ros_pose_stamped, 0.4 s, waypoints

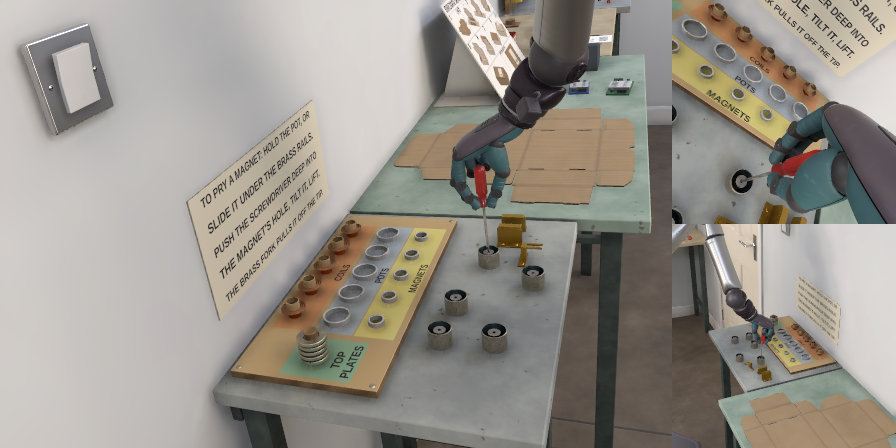R 517 -129 100, -2 -1 -100, 100 9 -2, 7, tips 16 34 124, 23 55 124, 7 59 125, -10 43 56, -22 42 51. Base. Camera 242 772 554, 46 -77 -44, -88 -44 -15
pose: {position: {x: 0.5165, y: -0.1291, z: 0.1002}, orientation: {x: -0.673, y: -0.739, z: 0.009, w: 0.005}}
gripper: {position: 0.0075}
thumb: {thumb_x: 0.0156, thumb_y: 0.0345, thumb_z: 0.1237}
index: {index_x: 0.0233, index_y: 0.0553, index_z: 0.1241}
middle: {middle_x: 0.0070, middle_y: 0.0586, middle_z: 0.1251}
ring: {ring_x: -0.0101, ring_y: 0.0435, ring_z: 0.0560}
little: {little_x: -0.0223, little_y: 0.0419, little_z: 0.0512}
base: {forward: 0.0000, left: 0.0000, turn_left: 0.000}

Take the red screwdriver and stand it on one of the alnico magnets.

pose: {position: {x: 0.5072, y: -0.1184, z: 0.0988}, orientation: {x: -0.672, y: -0.737, z: 0.029, w: -0.062}}
gripper: {position: 0.0000}
thumb: {thumb_x: 0.0157, thumb_y: 0.0464, thumb_z: 0.1197}
index: {index_x: 0.0223, index_y: 0.0525, index_z: 0.1234}
middle: {middle_x: 0.0060, middle_y: 0.0495, middle_z: 0.1211}
ring: {ring_x: -0.0102, ring_y: 0.0428, ring_z: 0.0565}
little: {little_x: -0.0220, little_y: 0.0419, little_z: 0.0512}
base: {forward: 0.0000, left: -0.0001, turn_left: 0.000}
